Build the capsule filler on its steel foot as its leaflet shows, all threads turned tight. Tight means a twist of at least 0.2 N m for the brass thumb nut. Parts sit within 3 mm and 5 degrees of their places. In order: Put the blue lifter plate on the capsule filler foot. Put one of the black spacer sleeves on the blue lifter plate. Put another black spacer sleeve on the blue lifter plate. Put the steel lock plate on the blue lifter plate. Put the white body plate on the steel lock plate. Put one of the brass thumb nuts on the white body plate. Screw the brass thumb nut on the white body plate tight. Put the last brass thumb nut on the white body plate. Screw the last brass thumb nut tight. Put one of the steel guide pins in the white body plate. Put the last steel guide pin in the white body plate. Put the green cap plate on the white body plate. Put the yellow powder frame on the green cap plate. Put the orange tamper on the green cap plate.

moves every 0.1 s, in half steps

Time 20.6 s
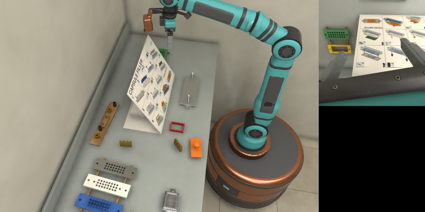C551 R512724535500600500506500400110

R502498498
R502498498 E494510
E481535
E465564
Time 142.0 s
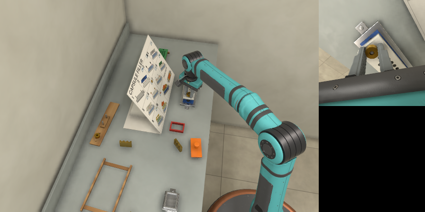C551 R539784496500600500425500567023

R503498500500576500500
R504496501500546500500
hold
hold
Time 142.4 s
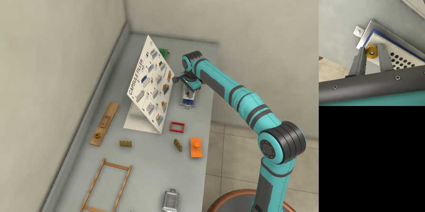C551 R539784496500600500446500584023

hold
hold
R503496499501524498500
R503496499501542498500
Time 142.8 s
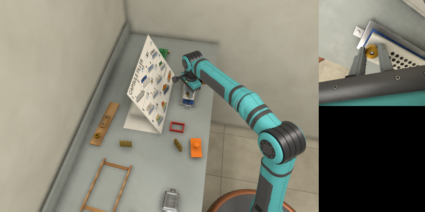C551 R539784496500600500451500587023

R503496499501542498500
hold
hold
hold
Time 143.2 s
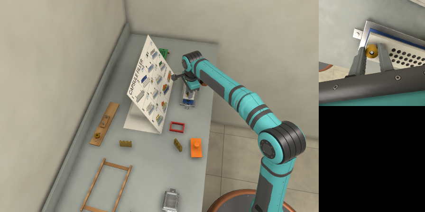C551 R539784496500600500464500593024

hold
R503496499500502500512
hold
hold
R503498499
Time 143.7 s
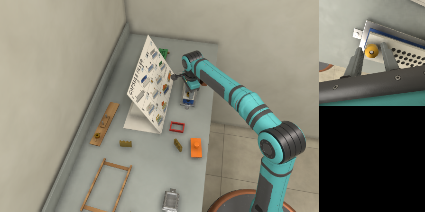C551 R539784497501600500464500593036

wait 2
R498470493
R490444481502496501500
R474428451503490499500
R454432418503482497500
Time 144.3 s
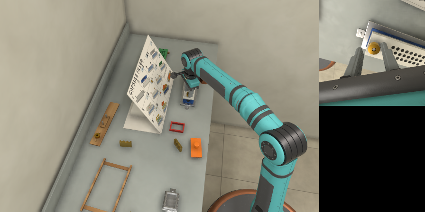C551 R538779495500600500463500593036

R439450394502478494500
R432466381503476493500
R431480376503474493500
R430486375503474495500
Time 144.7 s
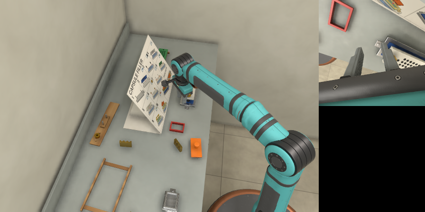C551 R527771476504600503451500587036

R429490374503472495500
R426492376503474495500
R426494378503472495500
R423494379504472495500
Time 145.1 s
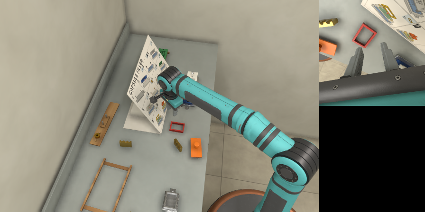C551 R514770455508600506438500578036

R419494380505470494500
R415494384505470494500
R408494391505468494500
R401494398506466494500
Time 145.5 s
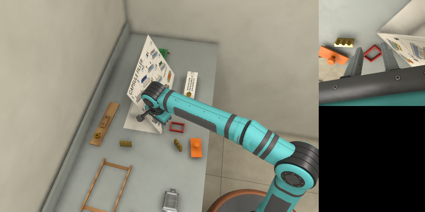C551 R502769439510599511427500568036

R389492411507462493500
R379492425509460495500
R370490453511458495500
R363492477511456495500
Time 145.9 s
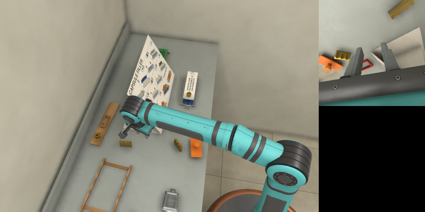C551 R481768424510598519412500548036

R358494503511454496500
R357498520512454497500
R359504533512456498500
R361510545512456498500
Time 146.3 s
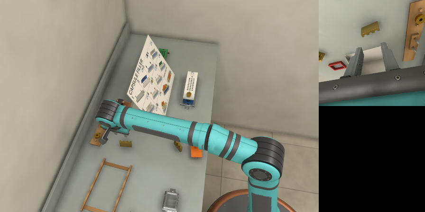C551 R457768426507596527403501524036

R365520555512458499500
R373530561513460502503
R388550561510466503500
R405566556510470501500
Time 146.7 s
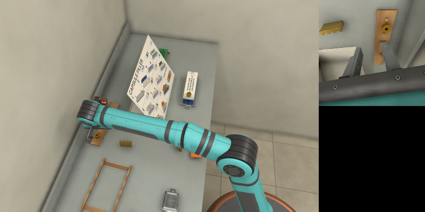C551 R435773435501594534400501501039

R438572539
R467564521504490502500
R492542507
hold
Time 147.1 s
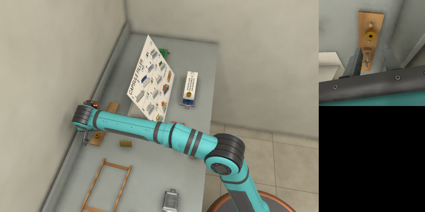C551 R427784440497593537400500492039

hold
hold
hold
hold
R502518498
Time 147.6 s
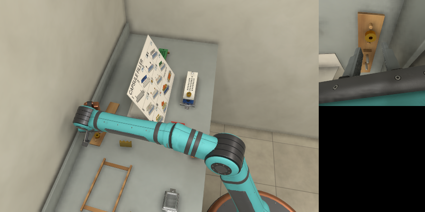C551 R427785440497593537400500492039

R502538500
R500552500
R500550500
R502534498
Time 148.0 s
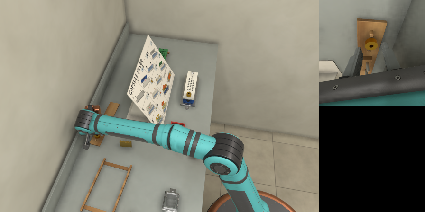C551 R427793440497593537400500492039

hold
hold
R502498498500500500474
hold
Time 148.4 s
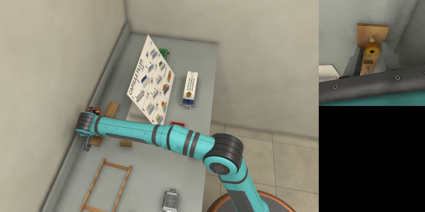C551 R427795440497593537400500492036

hold
hold
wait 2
R502468498
R504438498
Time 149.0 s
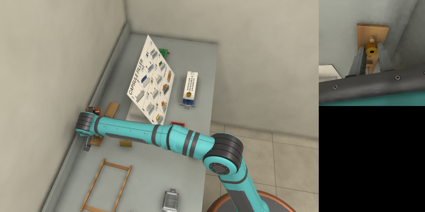C551 R427794440497593537400500492023

R517402491
R533386482
R559390466
R582402454
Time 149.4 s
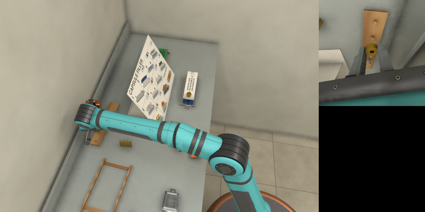C551 R431778438497593537400500492023

R602420446
R613434444500498500500
R622446449500496500500
R628456458500492500500
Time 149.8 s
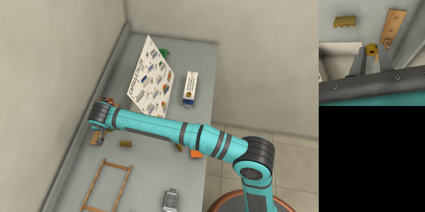C551 R449767430496593537400500491023

R633466471500486500500
R636474487498480500500
R636484506498474498500
R634494522498470498500
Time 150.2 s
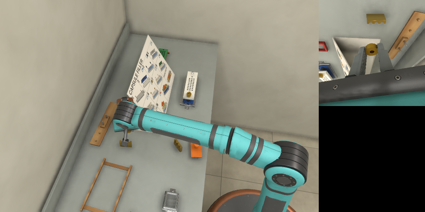C551 R468762426493593536401499483023

R629502541500466498500
R625508554500466500500
R617510572502470501500
R608510584500474500500
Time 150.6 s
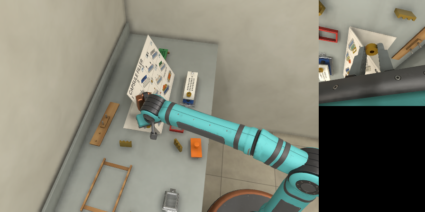C551 R489763434487593534406500465023

R597510597500476500500
R589508605501478498500
R584508612503484499500
R580506614
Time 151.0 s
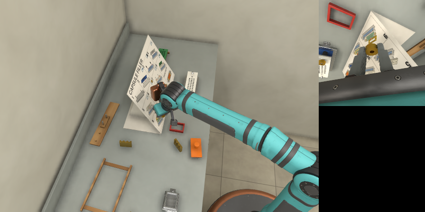C551 R506765452482593531413500451023

R575506620
R568504622
R564504625
R561502626
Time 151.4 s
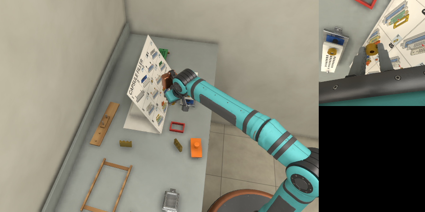C551 R518767472482593531413500450023

R560502627
R559502629
R558504628
R558504628
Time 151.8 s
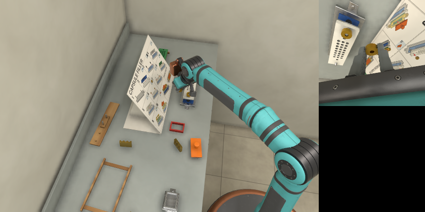C551 R527768494482593531413500450023

R558504628
R558504628
R558508628
R556512627
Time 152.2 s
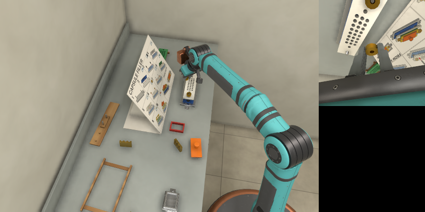C551 R537769515482593531413500450023

R555520622
R552528613
R541534586
R527536557
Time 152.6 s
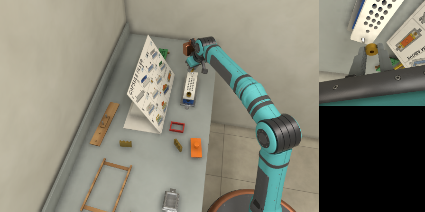C551 R545774535482593531413500450023

R515524530
R507512511
hold
hold
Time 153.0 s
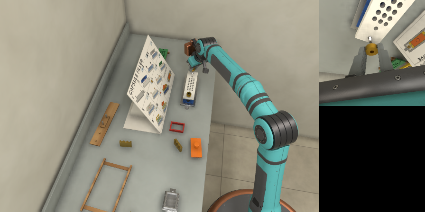C551 R546777539482593532413500450023

hold
R504498498
R505500496
R505502496
R504506498
R502510497
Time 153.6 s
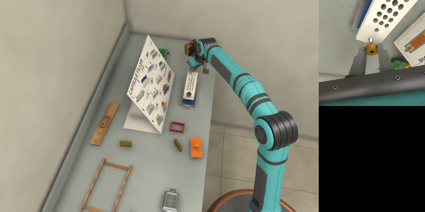C551 R547778538482593532413500450023

R501512498
R501512498
R503512499
R503514499
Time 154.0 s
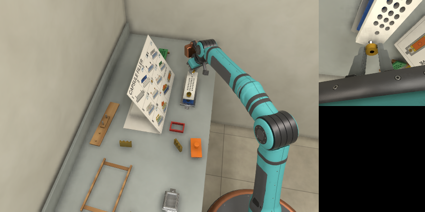C551 R547780538482593532413501450023

hold
hold
R501496498
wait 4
R503496499
R503496499502500501515
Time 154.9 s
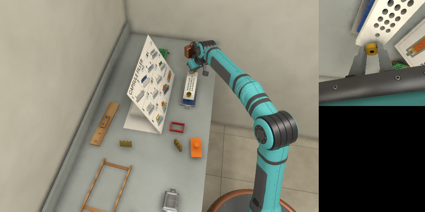C551 R547781538482593532413500450023

hold
hold
hold
R501498498497500498500
R502498497486500492500
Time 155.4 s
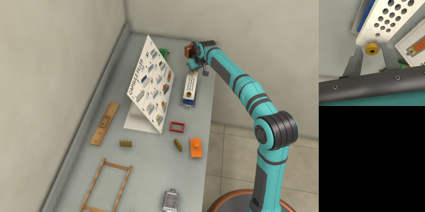C551 R547781538482593532413500450038

R502500497474500485500
R504502498465500480500
R504502498461500480500
R503502495461500480500
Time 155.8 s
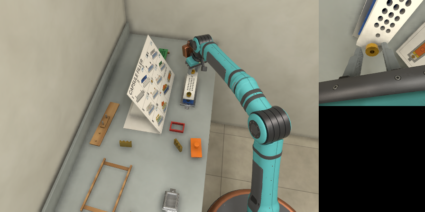C551 R547782538491598516413500450038

R503500495465486480496
R502500497478448483500
R501498498490408489500
R502498497498380496500
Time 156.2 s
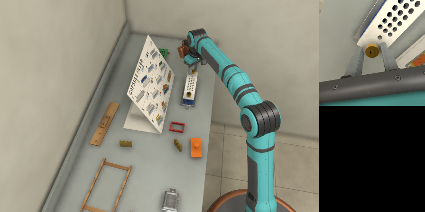C551 R547783538500600501427500431034

R503496497500368500500
R503498498500364500500
R502498499498364501500
R502498500500364500500
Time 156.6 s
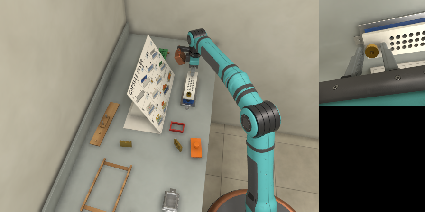C551 R547783538500600500495500400034

R502498500500364500500
R502496498500364500500
R501496498500364500500
R501496498500364500500
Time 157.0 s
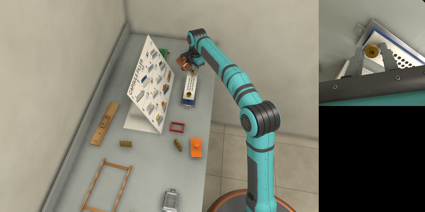C551 R547783538500600500567500426034

R501498499500364500500
R503498498500364500500
R504498498500378500479
R501496498500420500500
